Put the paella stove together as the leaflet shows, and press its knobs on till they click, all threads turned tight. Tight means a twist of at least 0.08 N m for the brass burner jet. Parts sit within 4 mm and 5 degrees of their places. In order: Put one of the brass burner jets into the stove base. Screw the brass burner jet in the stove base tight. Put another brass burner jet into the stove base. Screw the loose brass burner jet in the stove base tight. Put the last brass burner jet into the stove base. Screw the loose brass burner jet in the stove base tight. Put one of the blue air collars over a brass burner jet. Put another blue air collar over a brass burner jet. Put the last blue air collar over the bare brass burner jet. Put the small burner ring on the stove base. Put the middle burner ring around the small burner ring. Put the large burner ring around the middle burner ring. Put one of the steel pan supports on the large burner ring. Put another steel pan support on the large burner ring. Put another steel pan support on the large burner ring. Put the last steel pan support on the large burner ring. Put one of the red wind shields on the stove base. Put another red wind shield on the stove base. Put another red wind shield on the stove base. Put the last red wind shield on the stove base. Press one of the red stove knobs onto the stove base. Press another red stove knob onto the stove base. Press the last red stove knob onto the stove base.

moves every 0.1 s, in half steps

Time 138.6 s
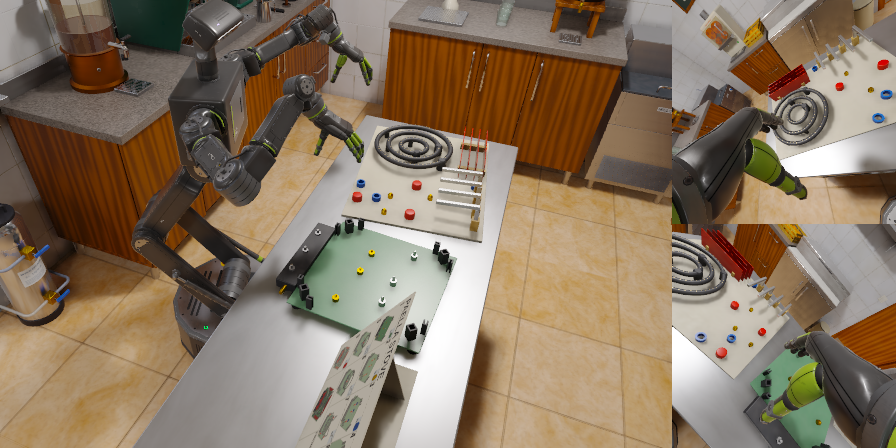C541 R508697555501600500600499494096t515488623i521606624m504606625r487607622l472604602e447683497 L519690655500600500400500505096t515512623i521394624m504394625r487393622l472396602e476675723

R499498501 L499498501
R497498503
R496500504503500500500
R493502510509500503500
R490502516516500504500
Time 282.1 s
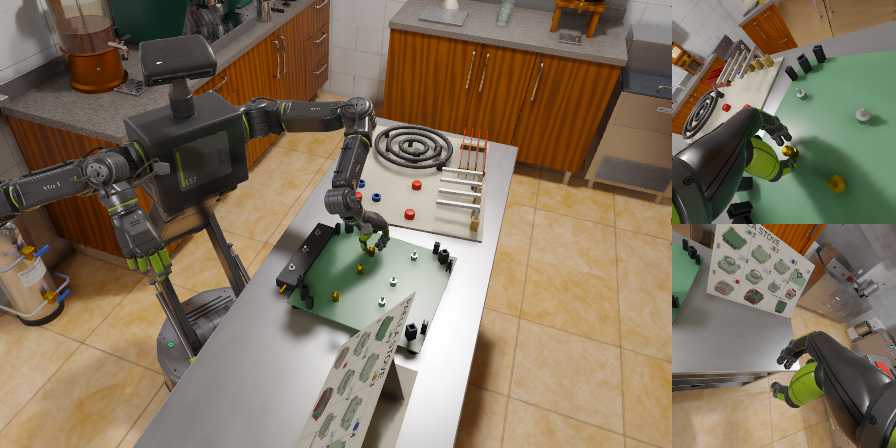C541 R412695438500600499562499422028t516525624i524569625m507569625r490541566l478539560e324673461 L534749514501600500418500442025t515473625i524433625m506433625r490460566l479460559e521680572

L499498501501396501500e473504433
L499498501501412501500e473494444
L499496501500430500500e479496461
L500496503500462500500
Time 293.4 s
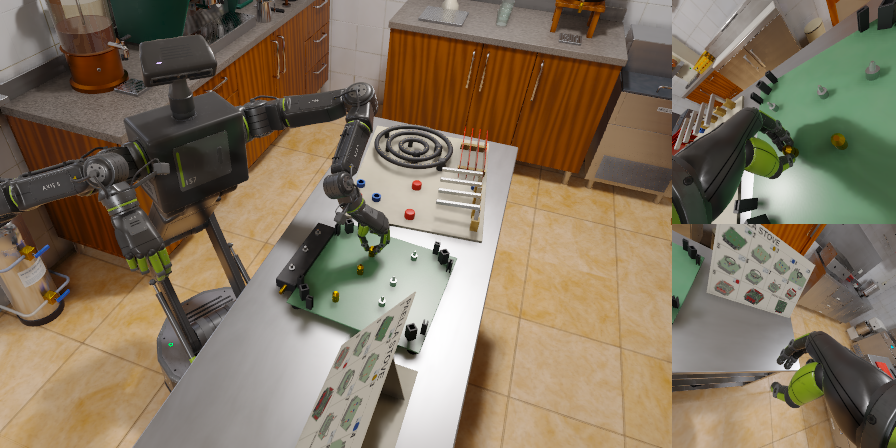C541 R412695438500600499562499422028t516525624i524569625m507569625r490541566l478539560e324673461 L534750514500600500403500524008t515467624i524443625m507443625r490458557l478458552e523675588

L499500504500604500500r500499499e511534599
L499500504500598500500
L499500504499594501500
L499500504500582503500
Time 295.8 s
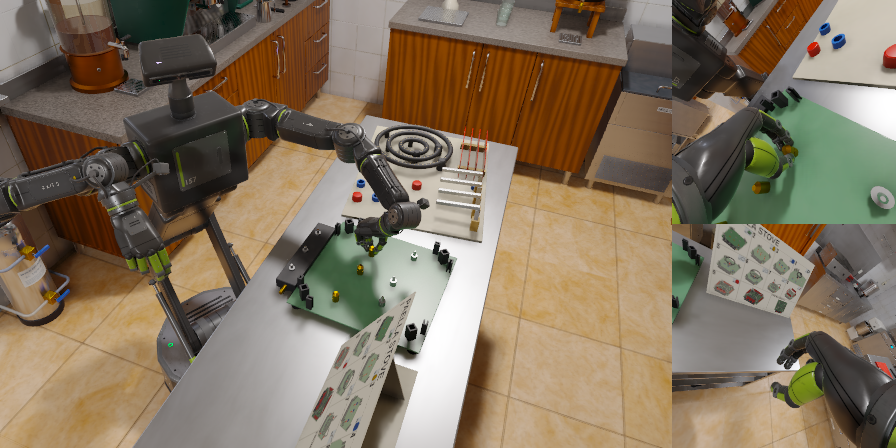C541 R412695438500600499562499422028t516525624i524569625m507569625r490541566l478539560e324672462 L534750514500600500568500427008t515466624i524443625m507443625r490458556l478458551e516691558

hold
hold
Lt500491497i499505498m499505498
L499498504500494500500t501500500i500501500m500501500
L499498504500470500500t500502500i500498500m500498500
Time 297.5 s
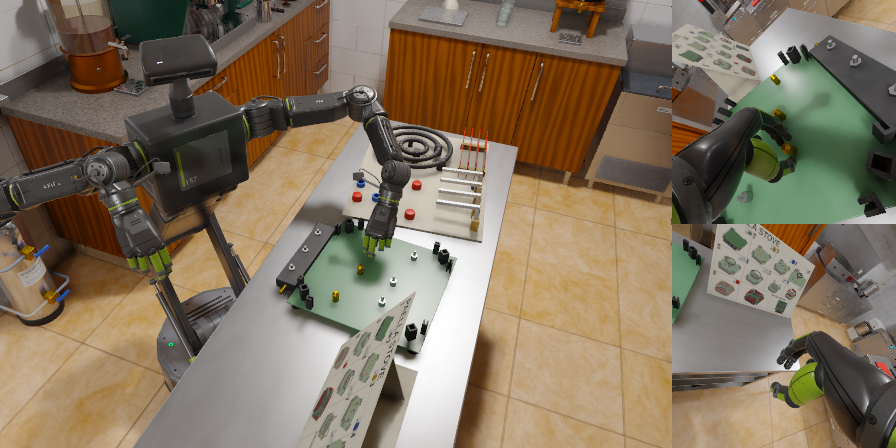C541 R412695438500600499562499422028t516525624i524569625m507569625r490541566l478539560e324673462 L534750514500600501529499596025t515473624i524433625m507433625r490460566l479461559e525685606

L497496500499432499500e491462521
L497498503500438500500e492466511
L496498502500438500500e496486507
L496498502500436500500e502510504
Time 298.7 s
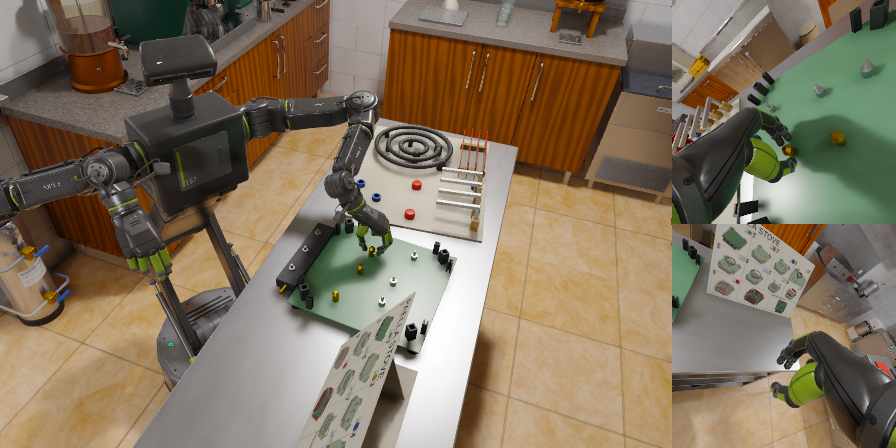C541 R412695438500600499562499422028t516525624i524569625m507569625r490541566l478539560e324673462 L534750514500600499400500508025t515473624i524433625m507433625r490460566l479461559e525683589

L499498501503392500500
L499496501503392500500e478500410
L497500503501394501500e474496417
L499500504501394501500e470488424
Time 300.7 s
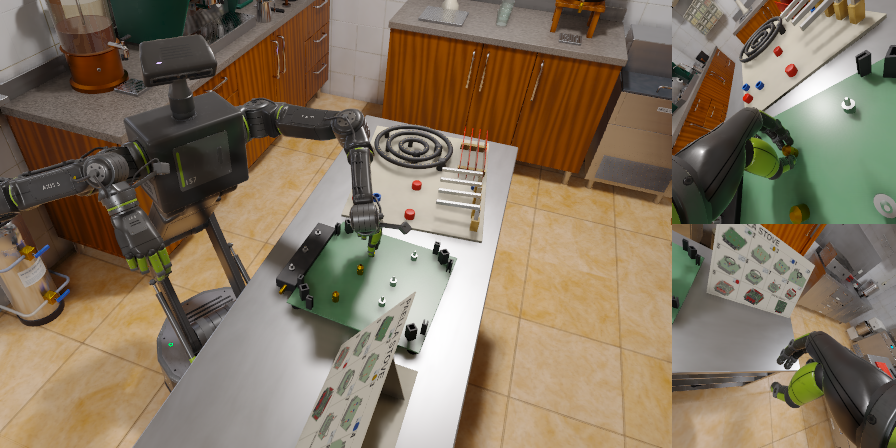C541 R412695438500600499562499422028t516525624i524569625m507569625r490541566l478539560e324673462 L534750514500600500477500403013t515470624i524442625m506441626r490460566l479461559e516681560

Li500505500m500499500
Lt500498500i499500500m500501500
Lt500491498i499503498m500504498r500500499l500500499
Lt501484496i498506497m500508497r500500497l500500498
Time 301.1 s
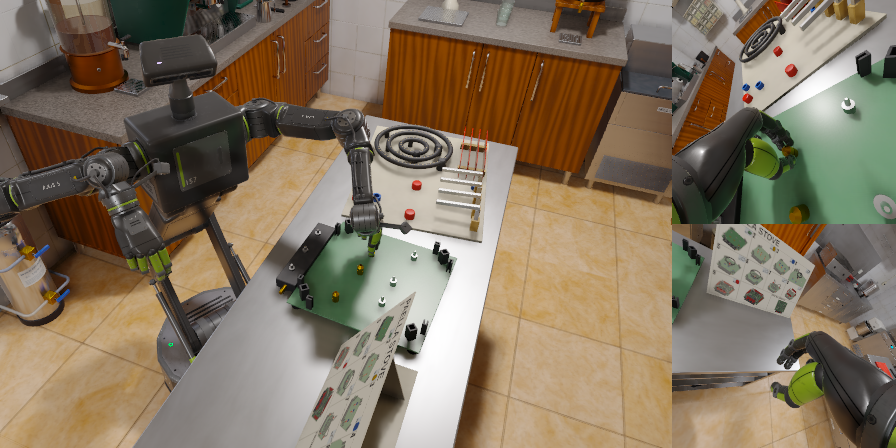C541 R412695438500600499562499422028t516525624i524569625m507569625r490541566l478539560e324673462 L534750514500600500477500403011t515468624i524443625m506442625r490460565l479461559e516681560

Lt501486496m500506497l501500497
Lm500506497r500500497
L499498504500518500500r500500497l501499497
L499498504500546500500
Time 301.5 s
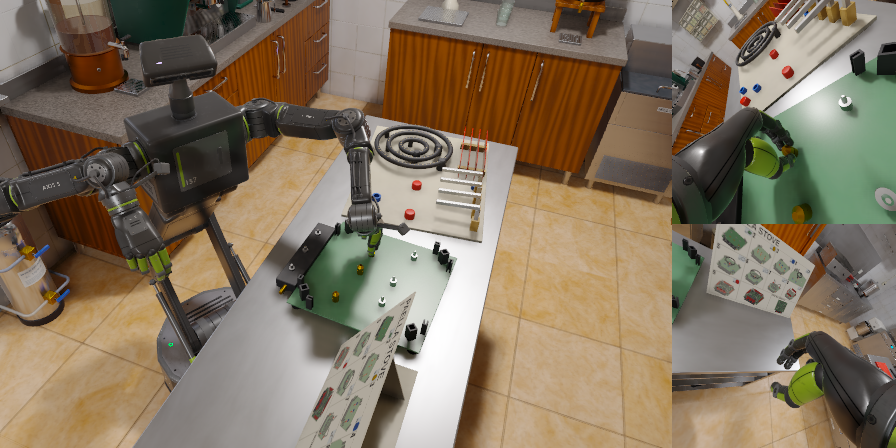C541 R412695438500600499562499422028t516525624i524569625m507569625r490541566l478539560e324673462 L534750514500600500468500405009t516467624i524443625m506442624r491460561l479461555e516681560

L500498503500574500500r500500497l500500498
L500498503500592500500t500486495i498508497m499507497r500500497l500500498e512470545
L499498504499604501500t500484494i498509497l500500498
L499498504500606500500t500482494m500508497r499499498l500499498
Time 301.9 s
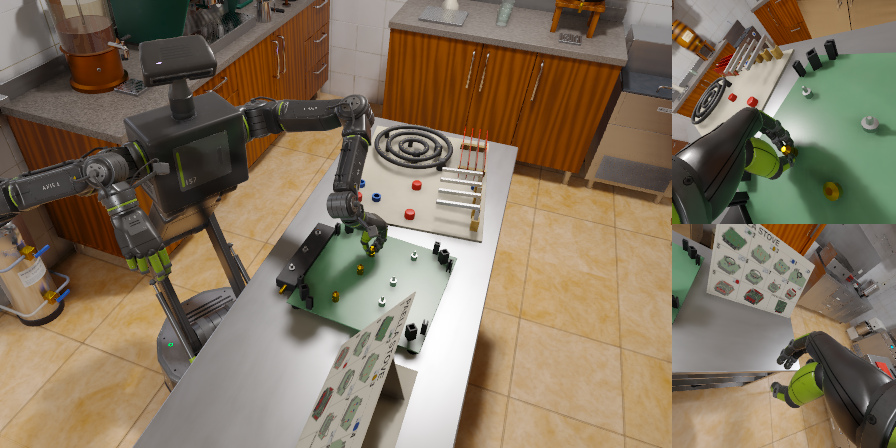C541 R412695438500600499562499422028t516525624i524569625m507569625r490541566l478539560e324673462 L534750514500600500414500449009t516466624i524443625m506443624r491460558l479460553e519675570

L500498506500606500500i498510496e519484579
L500500503499606501500l500499499e523506591
L500500503499606501500r500499499l500499499
L500500503499606501500
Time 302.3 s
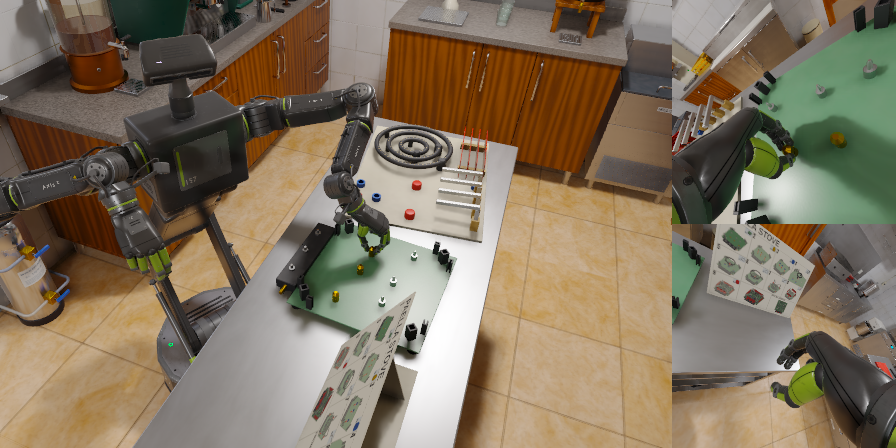C541 R412695438500600499562499422028t516525624i524569625m507569625r490541566l478539560e324672462 L534750514500600500403500525008t516466624i524443625m506443625r490459557l478459551e524676589

L499500504500604500500
L500498506500600500500m499508496r500499499l500499500e500518586
L502498504499592501500
L502500504499580501500
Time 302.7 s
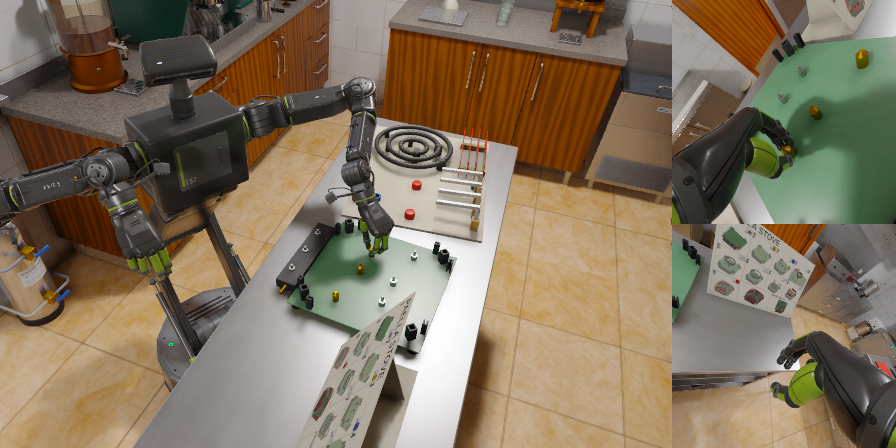C541 R412695438500600499562499422028t516525624i524569625m507569625r490541566l478539560e324673462 L533750514500600501444500583008t516466624i524443625m506442625r490458556l478458551e524679606

L502500504499570501500
L502500504499566501500
L500498503499564501500e503524508
L500498503499564501500e506538503
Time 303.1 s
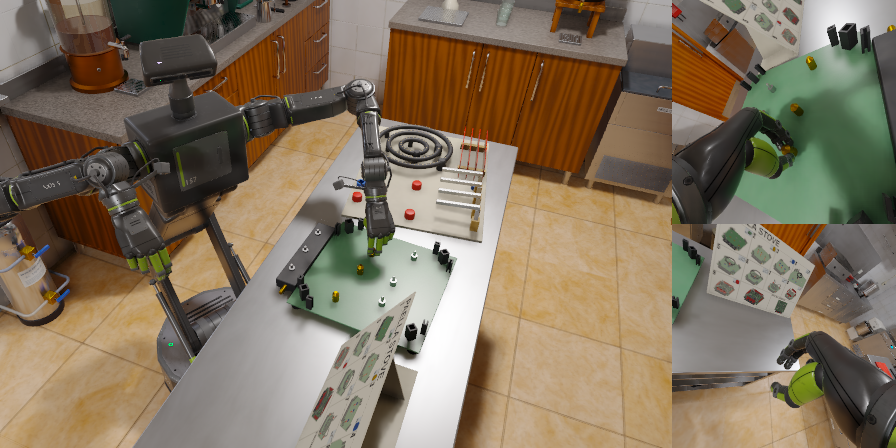C541 R412695438500600499562499422028t516525624i524569625m507569625r490541566l478539560e324673462 L534750514501600500490500599008t515466624i524443625m506442625r490458556l478458551e524683611

L502498504500566503500
L500498503499572501500e508542477
L501498501500580500500e509548462
L500498503500588500500
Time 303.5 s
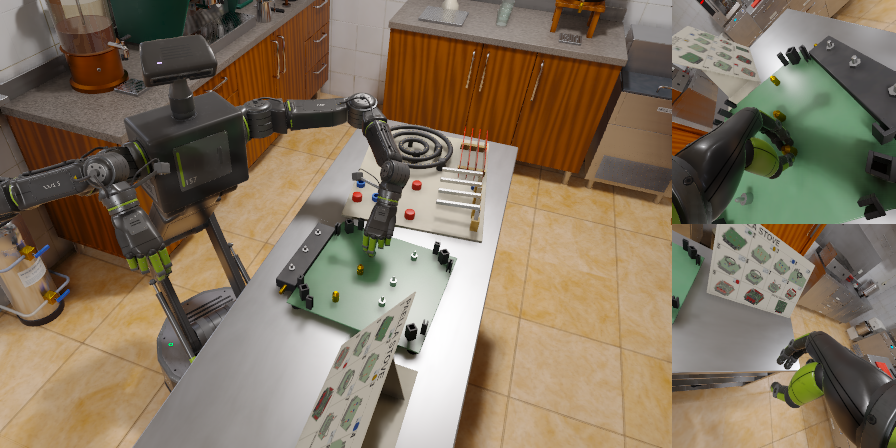C541 R412695438500600499562499422028t516525624i524569625m507569625r490541566l478539560e324673462 L534750514500600500544499590008t515465624i524443625m506442625r490458556l478458551e526692607

L500498503500598500500
L501498501500604500500
L499498501500608500500
L499498501500608500500e486498381
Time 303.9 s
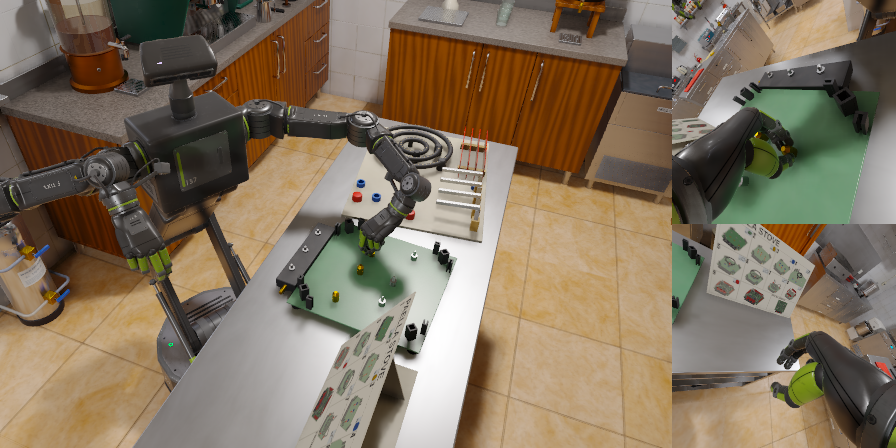C541 R412695438500600499562499422028t516525624i524569625m507569625r490541566l478539560e324673462 L534750514500600500594500533008t515466624i524443625m506442625r490458556l478458551e526697588

L499498501500608500500
L499498501501606499500e468492389
L499498501501606499500
Re503498500 L499498501501600499500e464482419
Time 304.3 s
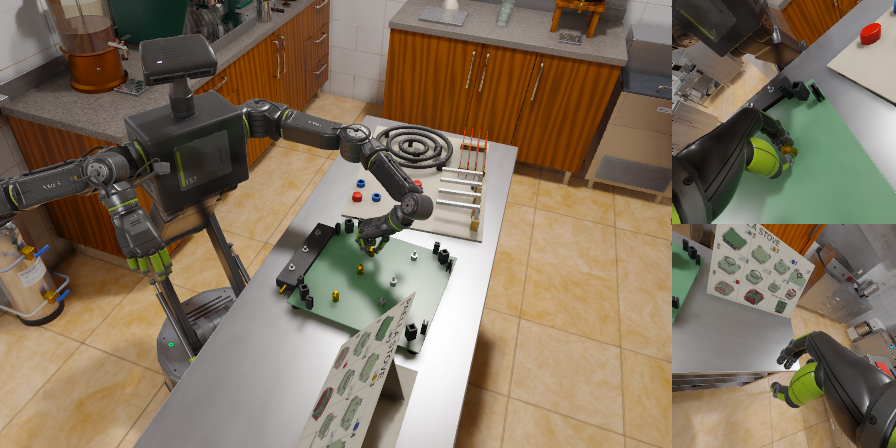C541 R412695438500600499562499422028t516525624i524569625m507569625r490541566l478539560e324672462 L534750514499600500590501457008t515466624i524444625m506443625r490458556l478458551e520695565

L499498501500586497500e472472443
L500496503500562497500e481472462
L500496503501532499500
hold
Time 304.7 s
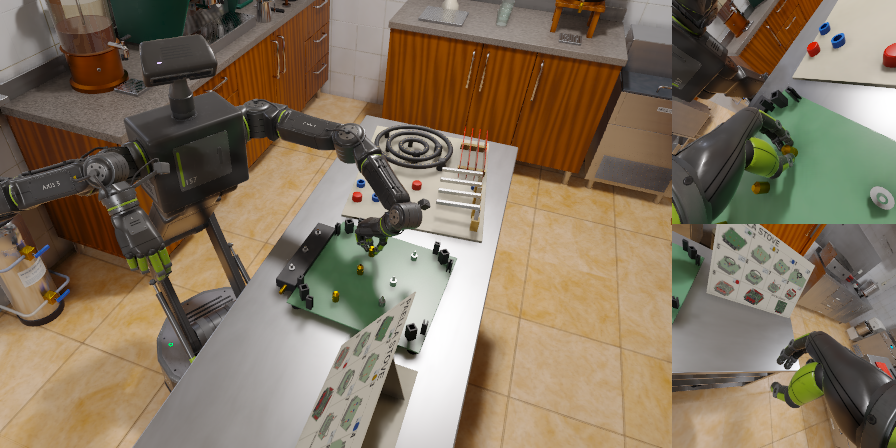C541 R412695438500600499562499422028t516525624i524569625m507569625r490541566l478539560e324672462 L534750514499600500568501427008t515466624i524444625m506443625r490458556l478458551e516691557

hold
hold
Lt501490497i499505498m500505498
L500498503500494500500t500499500i500501500m500501500
L500498503499470501500t500502500i500498500m500498500e503502503
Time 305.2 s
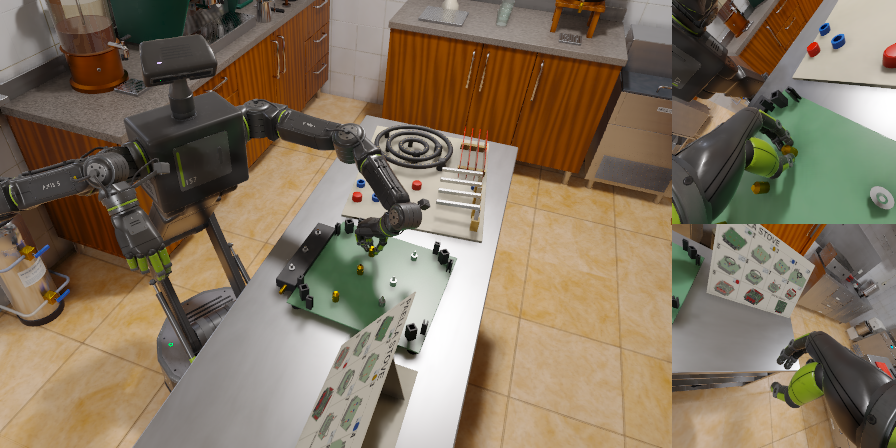C541 R412695438500600499562499422028t516525624i524569625m507569625r490541566l478539560e324672462 L534750514499600501569501428009t515467624i524443625m506442625r490458556l478458551e516691557

L500500503500444500500t500504500i500496500m500496500
L500500503499418499500t500506500i500492500m500492500r500501502l500501501
L499500504499402499500t500506500i500491500m500493500r500501504l500502503e534496569
L500496506500394500500t500503500l501502506
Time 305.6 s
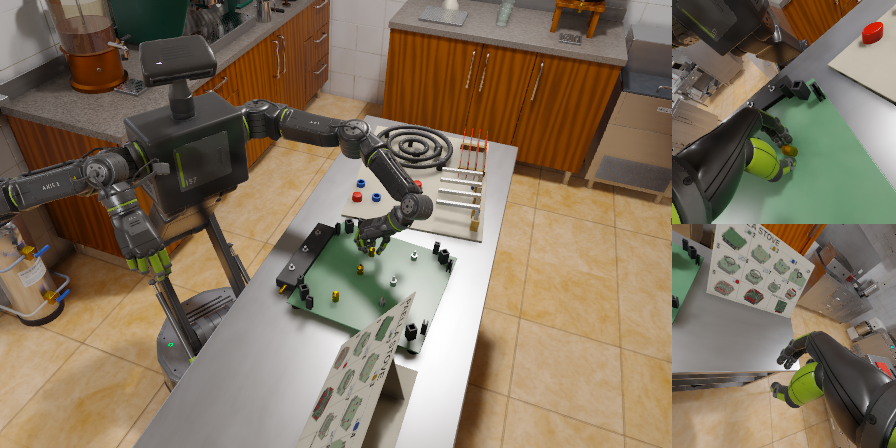C541 R412695438500600499562499422028t516525624i524569625m507569625r490541566l478539560e324673462 L534751514500600500597500476023t515473624i524435625m506435625r490459558l478459552e520691566

L499496504500392500500i500498500r500501506l500501504
L500496503500392500500r500501505l500500502e525490610
L500496503500392500500m501500500r500501505l500500502
L499498501500394500500r500500502e506484606
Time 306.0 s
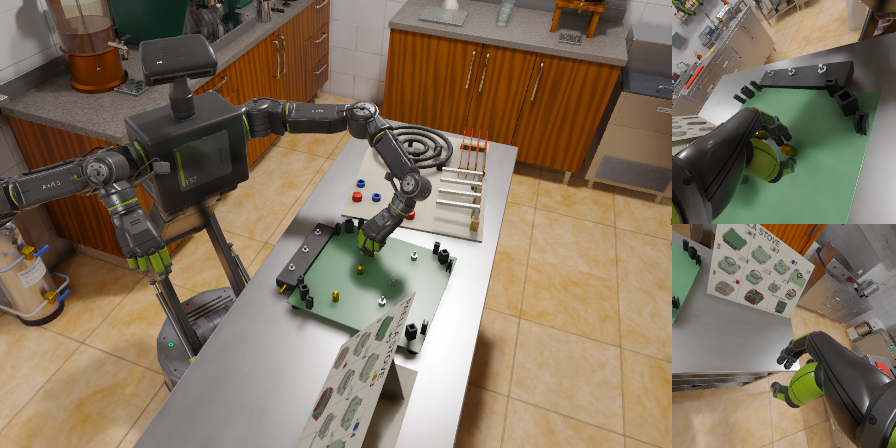C541 R412695438500600499562499422028t516525624i524569625m507569625r490541566l478539560e324672462 L534750514500600501585499553026t515474624i524433625m506433625r490460564l478460557e526688589

L497498503499396499500r500500502
L497496503499404499500l501500501e494474575
L499496501499414499500
L499498501499424499500l500500501
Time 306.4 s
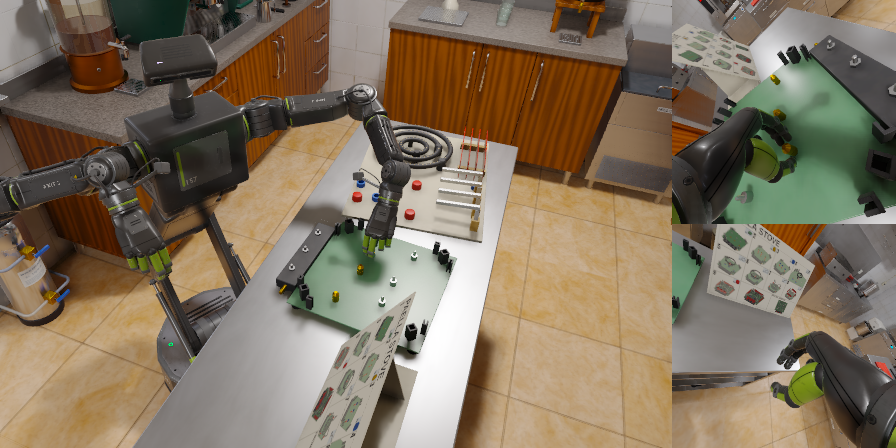C541 R412695438500600499562499422028t516525624i524569625m507569625r490541566l478539560e324672462 L534750514500600501530499595025t515474624i524433625m507433625r490460566l479460558e525683606

L497500500499432499500l500501501e489460520
L497498500499438499500
L497496503500442500500e494478503
L496498502499442501500e500502506
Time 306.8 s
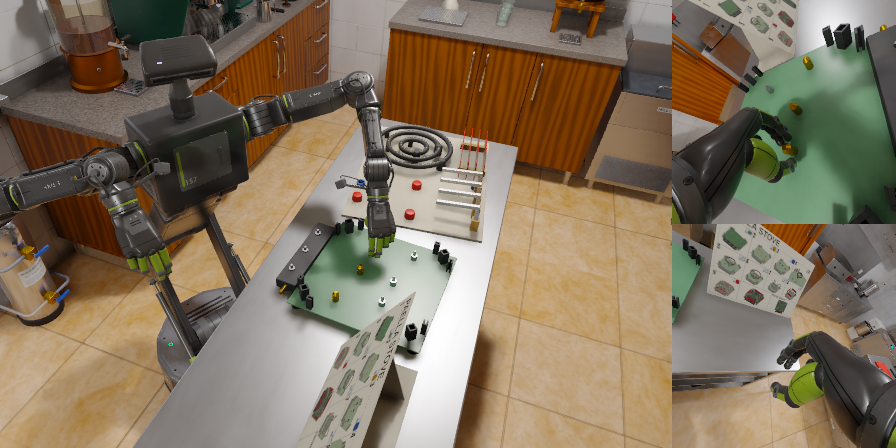C541 R412695438500600499562499422028t516525624i524569625m507569625r490541566l478539560e324672462 L534750514500600501484499599025t515474624i524433625m507433625r490460566l479461559e523676608

L499500501500438500500e504518501
L500498500500436500500e507526493
L500496500499430499500e510532484
L500498500499414499500
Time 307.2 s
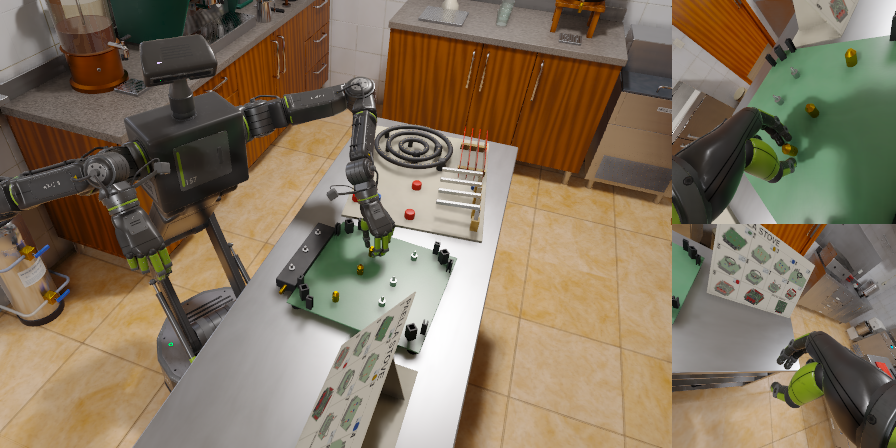C541 R412695438500600499562499422028t516525624i524569625m507569625r490541566l478539560e324672462 L534750514500600500440500580025t515474624i524433625m507433625r490460566l479461559e524681608

L500498500500400500500
L499498499500392500500
L497498500501392499500e494484397
L499498501501392499500
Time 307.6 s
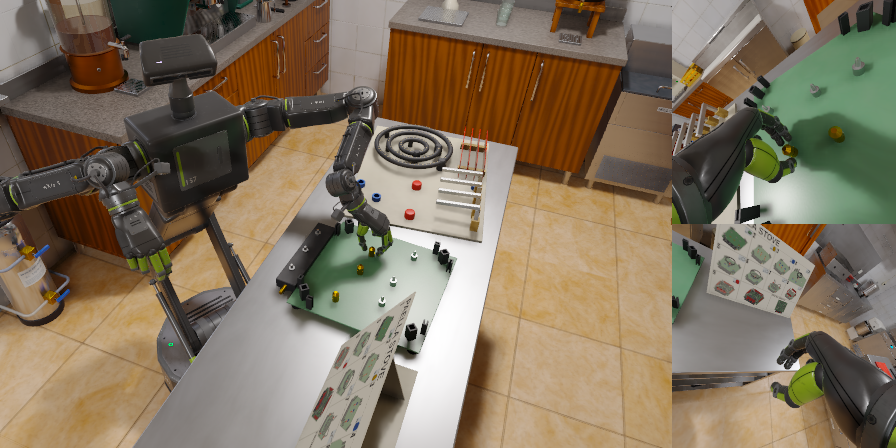C541 R412695438500600499562499422028t516525624i524569625m507569625r490541566l478539560e324672462 L534750514499600499401500516025t515474624i524433625m507433625r490460566l479461559e525680590

L499496501503392500500e482492400
L497498503501392501500e478498404
L499498501503392500500
L499500501501392501500e477516426
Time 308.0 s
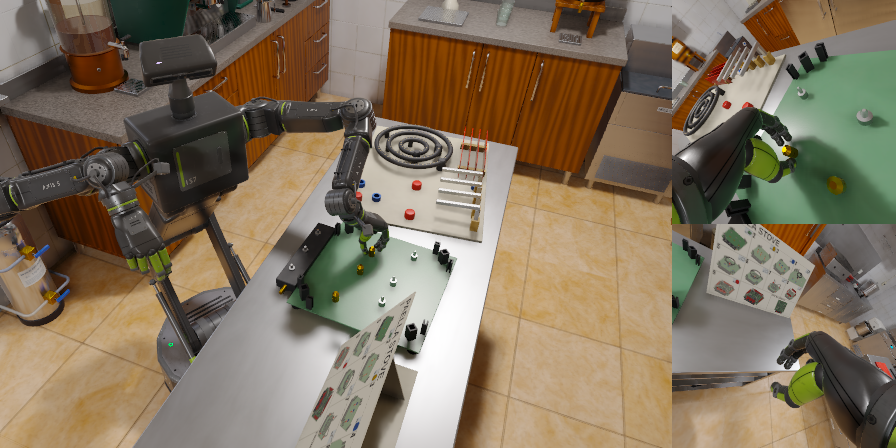C541 R412695438500600499562499422028t516525624i524569625m507569625r490541566l478539560e324672462 L534750514500600500420500440025t515474624i524433625m507433625r490460566l479461559e521680571

L497498503500398500500e475504434
L499498504500412500500e476498447
L500496503500434500500e481498462
L500496503500464500500
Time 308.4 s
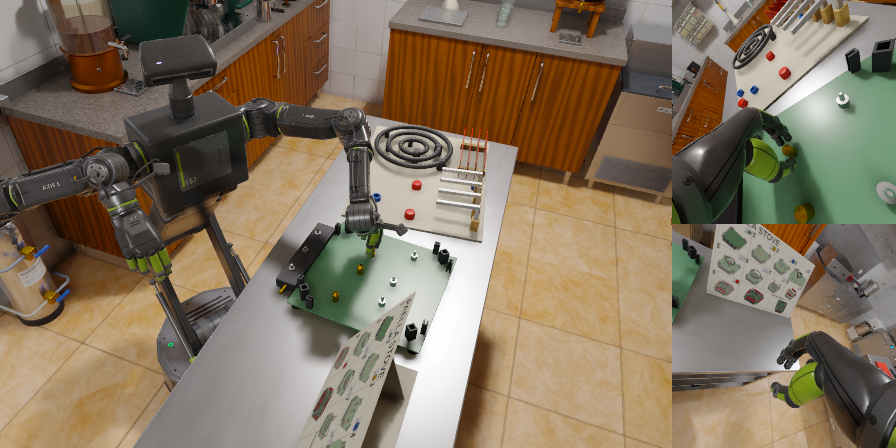C541 R412695438500600499562499422028t516525624i524569625m507569625r490541566l478539560e324672462 L534750514500600500473500404025t515474624i524433625m507433625r490460566l479461559e516681560

hold
hold
Lt500498500i500501500m500502500
Lt500496500i500504500m500504500
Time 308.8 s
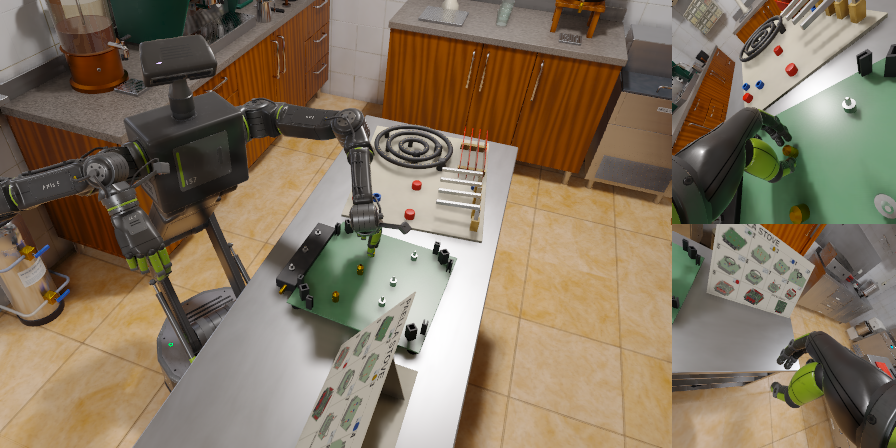C541 R412695438500600499562499422028t516525624i524569625m507569625r490541566l478539560e324672462 L534750514500600500477500403024t515473624i524434625m507434625r490460566l479461559e516681560

Lt500496500m500505500
Lt500496500i500504500m500505500
Lt500496500i500504500m500505500
Li500504500m500505500
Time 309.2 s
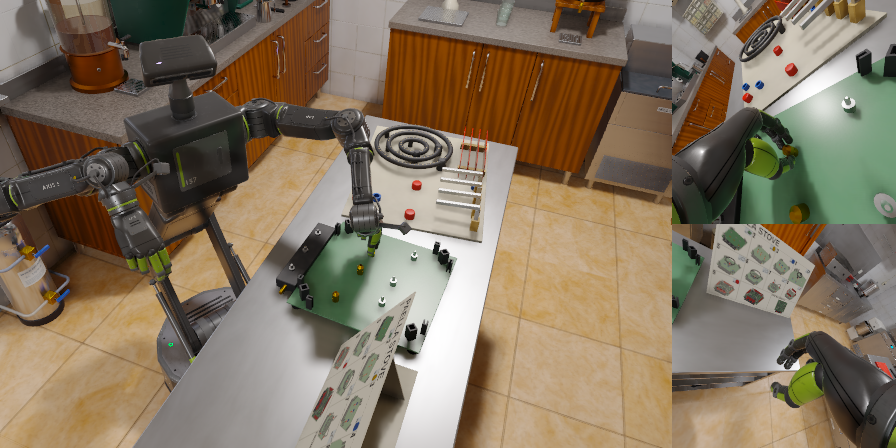C541 R412695438500600499562499422028t516525624i524569625m507569625r490541566l478539560e324672462 L534750514500600500477500403014t515469624i524439625m507440625r490460566l479461559e516681560

Lt500502500i500504500m500505500
Lt500502500i500504500m499500500
Li500505500
Li500503500
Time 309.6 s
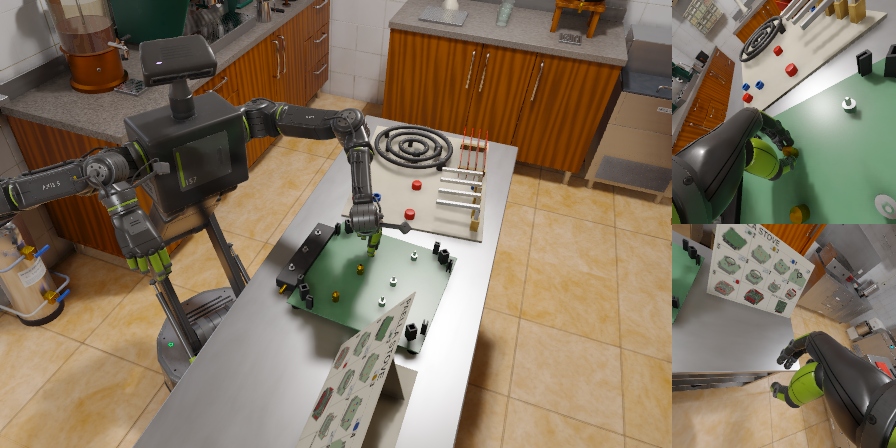C541 R412695438500600499562499422028t516525624i524569625m507569625r490541566l478539560e324672462 L534750514500600500477500403014t515471625i524443626m506441625r490460566l479461559e516681560

Lt501492498i499503498m500505498r500500499
Lt501485496i498505497m500508497r500500497l501500498
Lt501488497i498504498m500506498
L500498503500520500500t501488497i499506498m500506498r500500497l501499497
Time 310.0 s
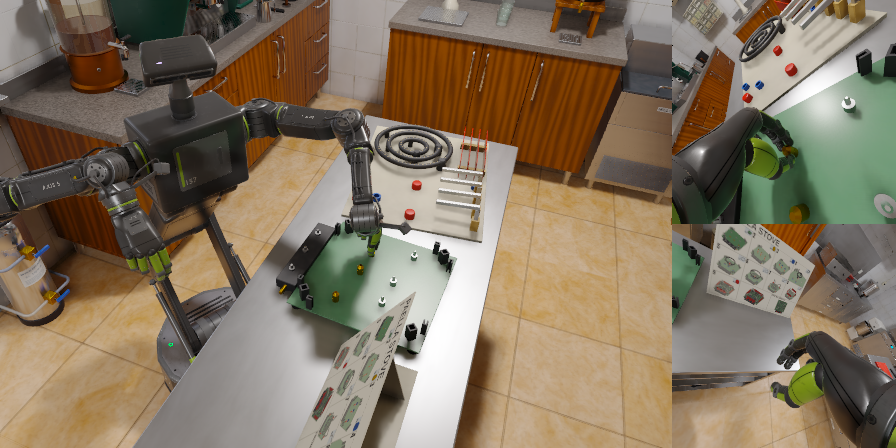C541 R412695438500600499562499422028t516525624i524569625m507569625r490541566l478539560e324672462 L534750514500600500476500403010t515468624i524442625m506443625r490460564l479461558e516681560

L500498503500550500500t501486496i499507498m500507497r500500497
L500498503500576500500t501485495i498509497m500508496r500500497l500500497e508472530
L500498503500594500500t501484495r500500497l500500498
L500498503500604500500t501482494i498510497m499509496r500500497l500500498
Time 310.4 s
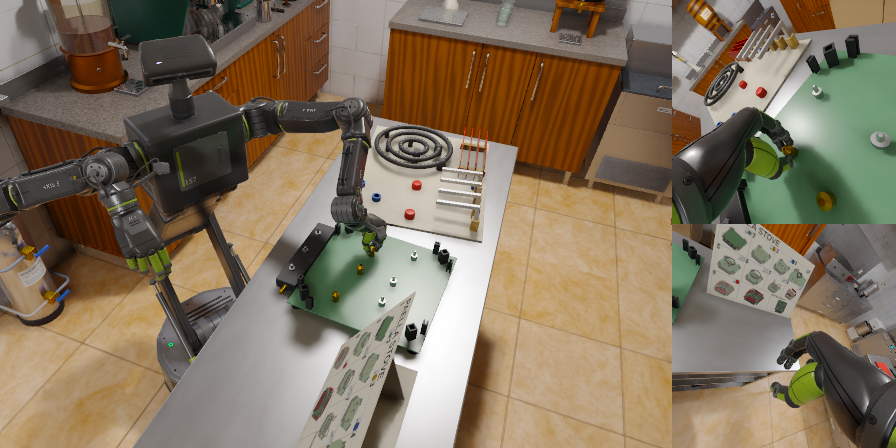C541 R412695438500600499562499422028t516525624i524569625m507569625r490541566l478539560e324672462 L534750514500600500425500434010t515468624i523443625m507443625r491460560l479460554e518676566

L500500503499608501500t501479492i498511495m499510495r500500497l500499498e518478570
L500500503499608501500t501478492i498512495m499511495r500499497l500499498e524500584
L500498503500606500500l500499498
L500498503500606500500
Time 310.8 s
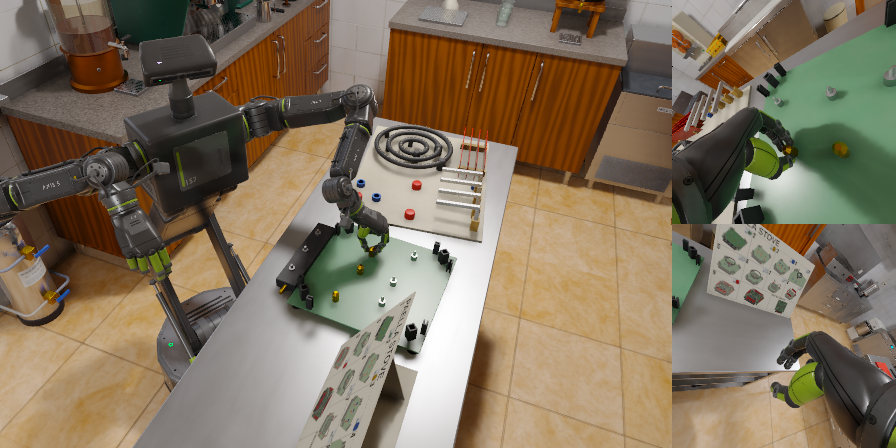C541 R412695438500600499562499422028t516525624i524569625m507569625r490541566l478539560e324672462 L534750514500600500400500508009t515467624i524443625m506444625r491459557l479459552e523675584

L499500501499606501500r499499499l500499499e516532604
L500500503499604501500
L499500504499600501500
L499500504500592500500i497511496r500498499
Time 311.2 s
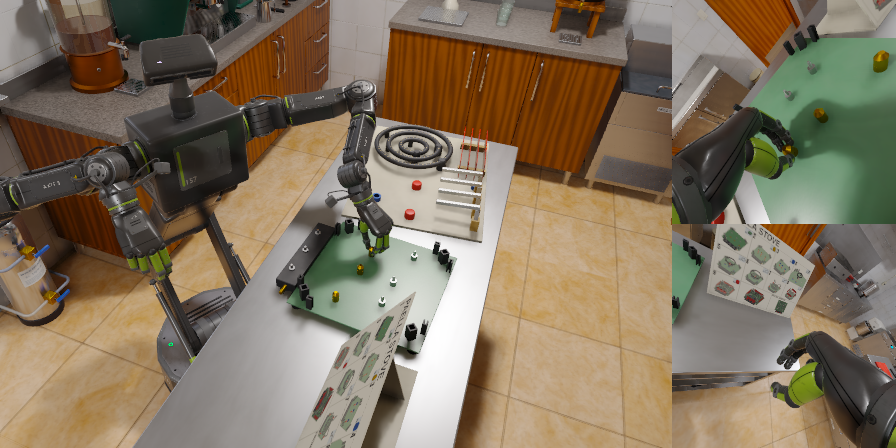C541 R412695438500600499562499422028t516525624i524569625m507569625r490541566l478539560e324672462 L534750514500600500434500575008t515467624i524443625m506444625r490459556l478458551e525681604

L499500504499578501500
L499500504499568501500
L497500503500566503500
L499500501501564501500
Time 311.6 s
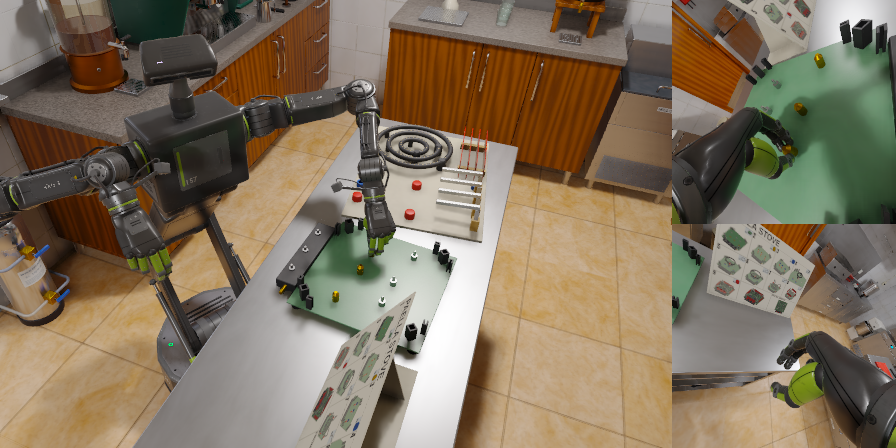C541 R412695438500600499562499422028t516525624i524569625m507569625r490541566l478539560e324672462 L534750514500600500481500598008t515466624i524442625m506444625r490457556l478458551e524683611

L499500501501564501500e504530498
L499500501500566503500
L499498501499574501500t502482493m500510495e508550477
L497498503499582501500t502480492m500511494e509552462
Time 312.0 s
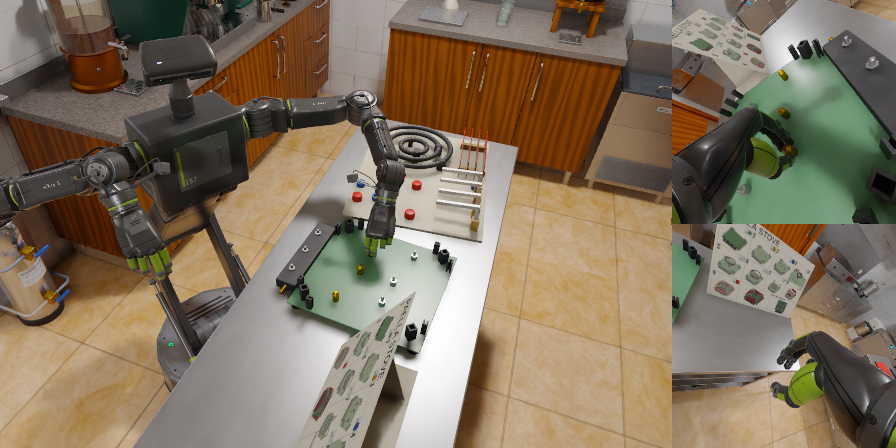C541 R412695438500600499562499422028t516525624i524569625m507569625r490541566l478539560e324672462 L534750514500600500531500595009t515466624i524442625m506444625r490457556l478458551e525691608

L497498503500592500500t502483494i498511496m500509495
L497498503500600500500t502481493i498512495m499511494
L497498503500606500500t502480492
L499498504500608500500t501486496i498509497m500508497
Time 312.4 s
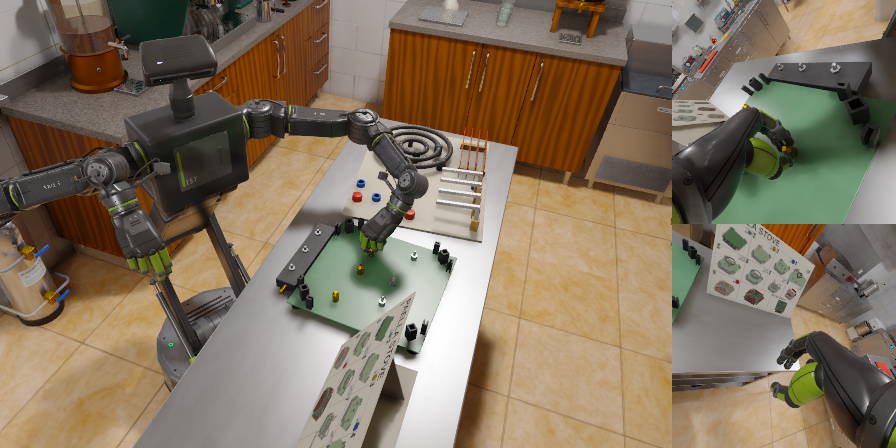C541 R412695438500600499562499422028t516525624i524569625m507569625r490541566l478539560e324672462 L534750514500600500587500548008t515466624i525443625m505444625r490457556l478458551e526697592

L499498504500600500500t501487496e485492391
L499498504501584499500
L499498504501568499500t502483494i497509496m500508496
L499498507501552499500t501484494i497509496m499507496
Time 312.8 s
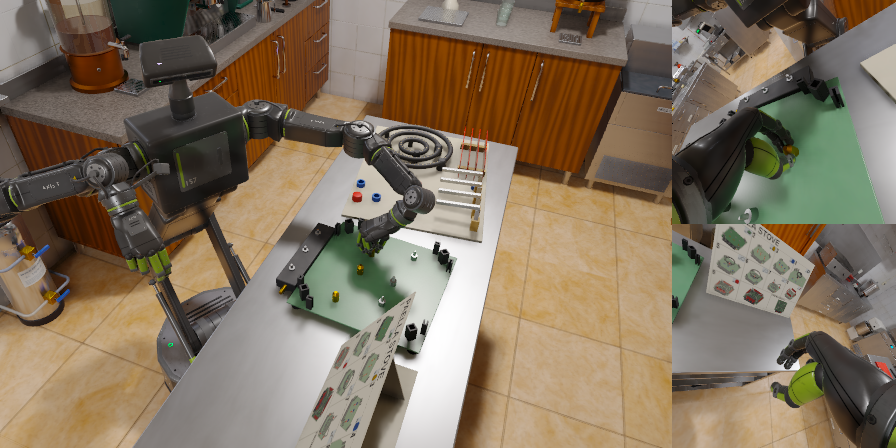C541 R412695438500600499562499422028t516525624i524569625m507569625r490541566l478539560e324673462 L534751513500600500600500492008t516467624i524442625m506446624r490457556l478458551e523696573

L500498508501540499500t500482494i497511496
L502498507501530499500t500480492i498512495m500507496
L500498506501522499500t500479492i498513495
L502498507501520499500t500478492i497515494m500508496
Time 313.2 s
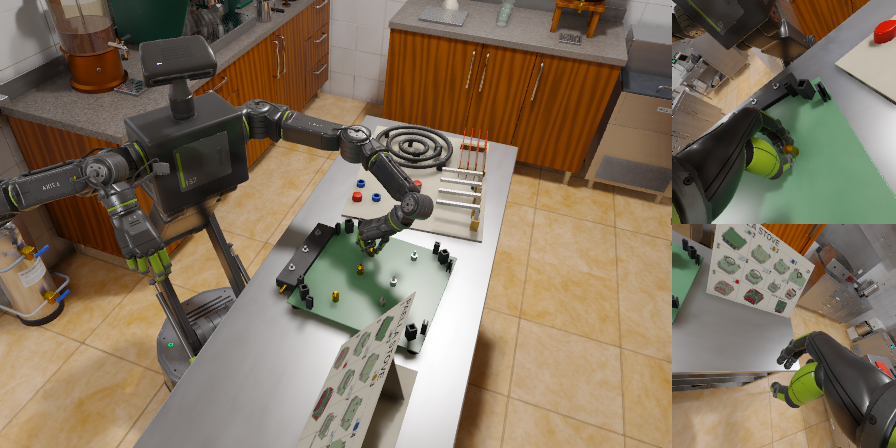C541 R412695438500600499562499422028t516525624i524569625m507569625r490541566l478539560e324673462 L533751513500600500596500471007t517467624i525442625m506447624r490457556l478458551e520697566

L502496507500520500500t499478492i496514495
L503496508500520500500
Re501500499 L502498507500530497500e490490476
L502498507500548497500t498479492i498516494e484478468
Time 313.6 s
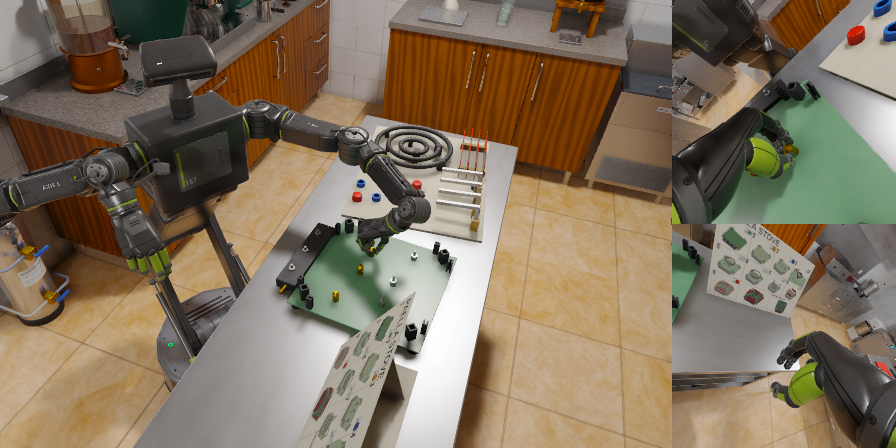C541 R412695438500600499562499422028t516525624i524569625m507569625r490541566l478539560e324673462 L534751513500600500588500452007t518466624i523441626m505448624r490457556l478458551e519696563

Re504504496 L502498507501548499500e484474468
L502498507501532499500t496479492m500505497
L503496508500518497500
L503496508499514499500e497490492
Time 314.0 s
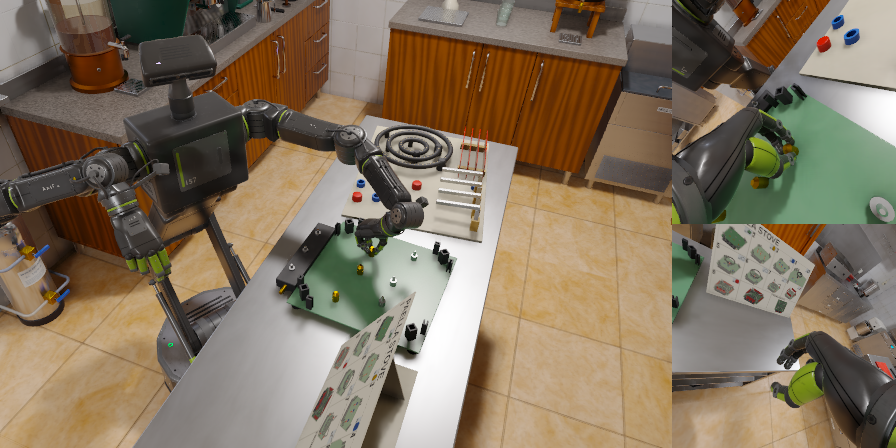C541 R412695438500600499562499422028t516525624i524569625m507569625r490541566l478539560e324673461 L533751513500600500574500433005t518466624i526443625m505448623r490457556l478458551e517692558

L503496508500514500500e494490489
L502496507501514499500e493492490
L499498504500494500500t494479492i495513495
hold
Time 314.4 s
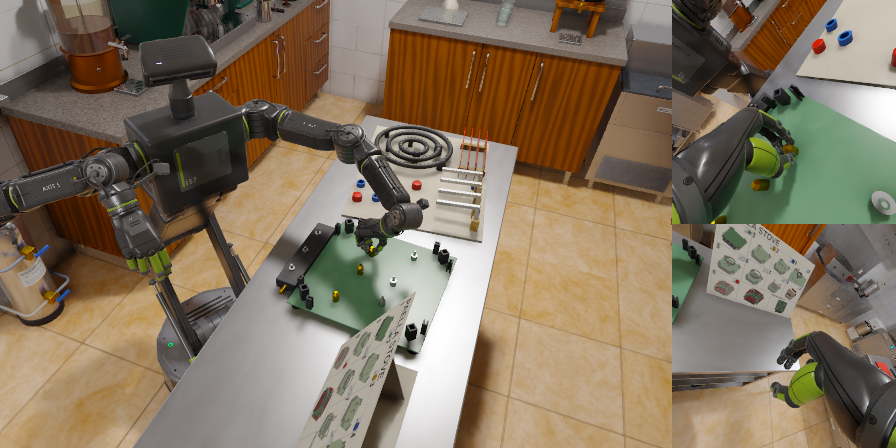C541 R412695438500600499562499422028t516525624i524569625m507569625r490541566l478539560e324673461 L533751513499600500573501432006t518466624i524442626m505448623r490457556l478458551e516691557

hold
Li497515494m501505498
hold
Lt496488496i498509497m500502499
L500498506499498499500t500499500i499501500m499500500
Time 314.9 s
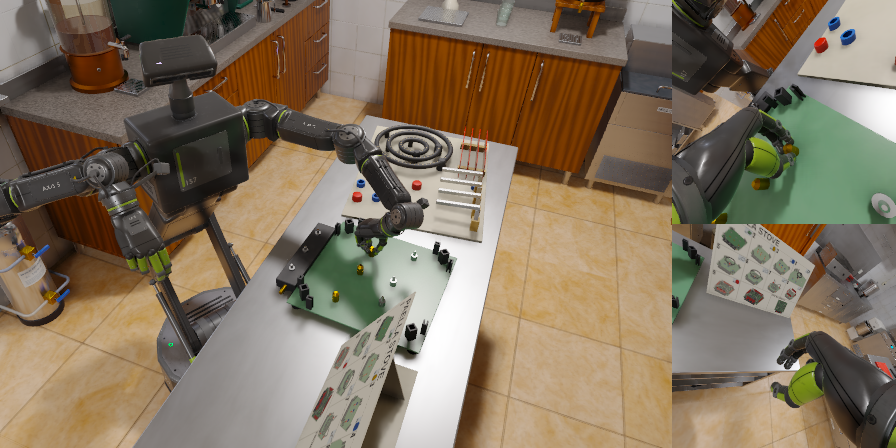C541 R412695438500600499562499422028t516525624i524569625m507569625r490541566l478539560e324673461 L533751513499600500573501432006t517466624i525442626m505448624r490457556l478458551e516691557

L500498506499488499500t500502500i499498500m499498500
L499498504500466497500t500503500i500496500m500496500
L500498503500444497500t499507499i500491499m500489500r500501502l500501501
L502498504499426499500t498507500m501486501r500502504
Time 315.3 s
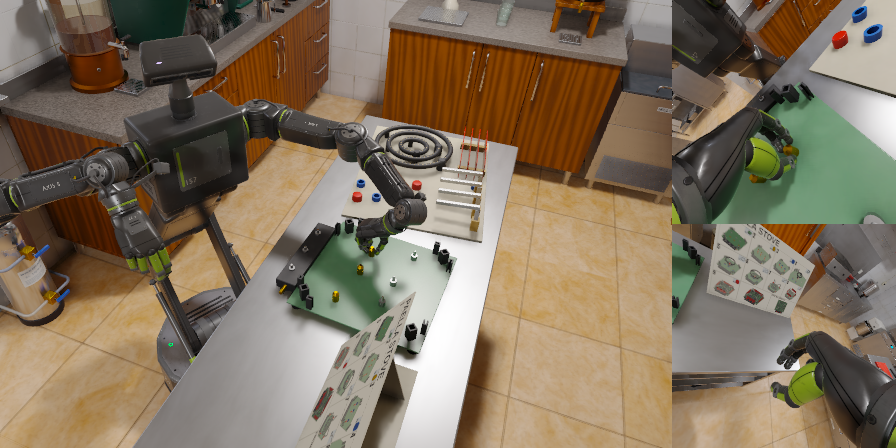C541 R412695438500600499562499422028t516525624i524569625m507569625r490541566l478539560e324673461 L533750514500600500587500451016t517471624i524437626m505443624r490457556l478459551e518692561

L502498504499414499500t498504500i500495500m501490501r500501503l501502505
L500498506500412500500t499500500i500499500r500501506l501501504e527496576
L500496506499410501500t499498500m501500500
L500496503499410499500r500500504l500500502
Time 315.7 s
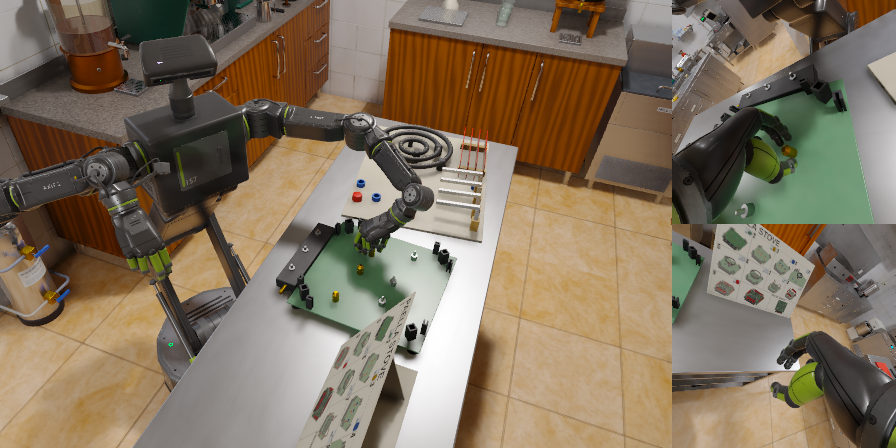C541 R412695438500600499562499422028t516525624i524569625m507569625r490541566l478539560e324673461 L534750514501600501599499513026t516474624i524433625m506433625r490459563l479460556e524691577

L500496503499416499500r500500502
L499496501497428500500r500500502l500500502e509488572
L499498501497448500500l500500502
L499498501499476501500
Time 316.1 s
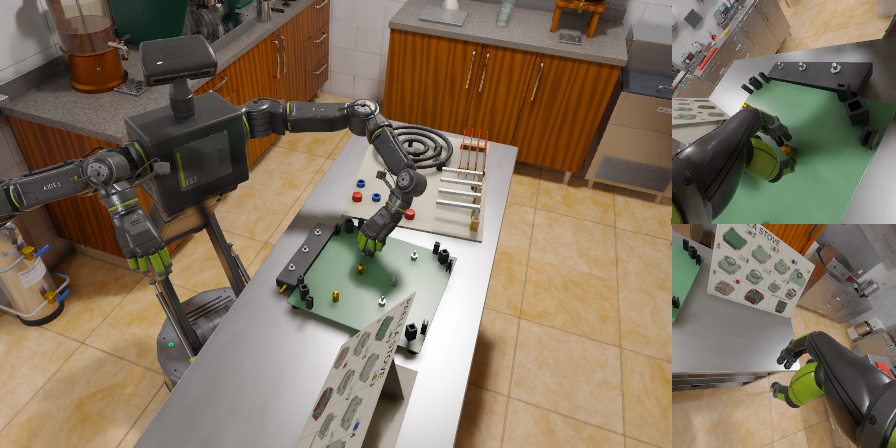C541 R412695438500600499562499422028t516525624i524569625m507569625r490541566l478539560e324673461 L534750514501600501579499561025t515473624i524433625m506434625r490459565l478460558e526690593

Lr500501501
Ll501500501
L499498501499500499500
hold
